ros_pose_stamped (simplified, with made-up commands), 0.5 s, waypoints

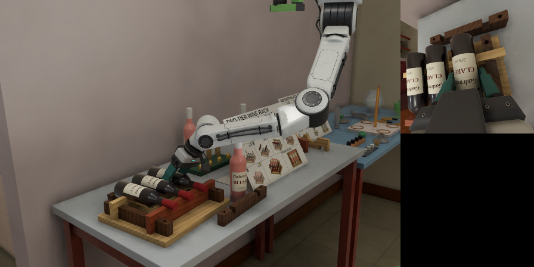R 675 483 89, 52 26 -81, 9 -96 -25, 57. Base. Camera -284 1385 619, 65 -71 -27, -74 -67 -3
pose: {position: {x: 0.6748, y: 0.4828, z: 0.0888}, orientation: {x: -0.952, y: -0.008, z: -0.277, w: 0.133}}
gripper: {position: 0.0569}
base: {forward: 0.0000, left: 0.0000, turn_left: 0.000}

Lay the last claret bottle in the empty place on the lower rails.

pose: {position: {x: 0.6749, y: 0.4830, z: 0.0875}, orientation: {x: -0.953, y: -0.009, z: -0.274, w: 0.129}}
gripper: {position: 0.0669}
base: {forward: 0.0000, left: -0.0001, turn_left: 0.000}
